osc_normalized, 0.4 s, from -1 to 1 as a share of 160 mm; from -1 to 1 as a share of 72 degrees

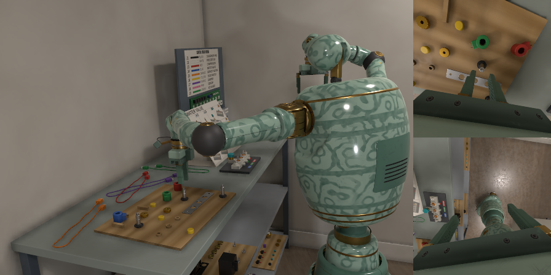R 408 -236 332, 0 0 -100, -57 -82 0, 110. L 351 496 93, 1 -1 -100, 60 -80 1, 29. Base. Camera -752 1056 537, 83 -50 -23, -53 -85 -6

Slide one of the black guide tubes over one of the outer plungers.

[0.000, 0.000, 0.000, 0.000, 0.000, 0.000, -1.00, 0.004, 0.002, -0.033, 0.000, 0.000, 0.000, 0.48, 0.000, 0.000, 0.000]
